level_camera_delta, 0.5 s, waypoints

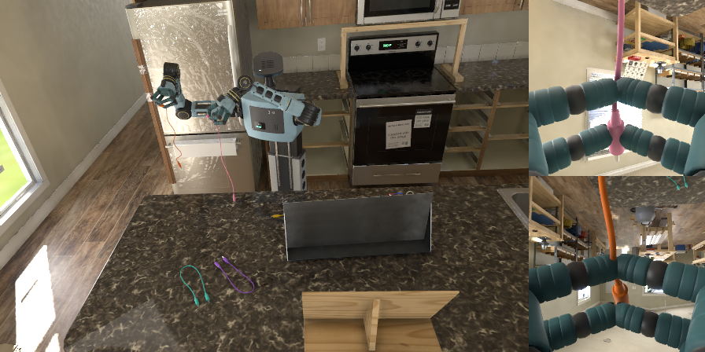R -543 661 1696, -15 58 -80, 98 0 -18, 0, tips 19 -4 108, 19 5 108, -19 4 105, -19 -6 105. L -286 658 1467, -71 57 -41, 50 0 -86, 0, tips 19 5 109, 19 -6 107, -19 -10 107, -19 10 107. Base. Camera 1146, -5 54 84, 100 8 0

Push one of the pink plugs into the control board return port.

R500500500500500500501t500512490i500481482m500487488r500514488 L500500500t500487487i500518483m500518484r500483484 B500500500
